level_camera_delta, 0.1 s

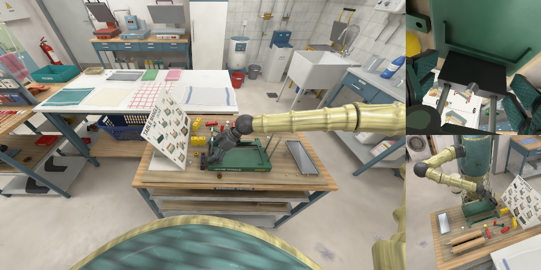R 45 590 460, -57 82 1, -2 0 -100, 100. Base. Camera 684, 0 71 70, 100 0 0

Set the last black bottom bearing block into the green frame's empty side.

R513481500499502500500 B500500500
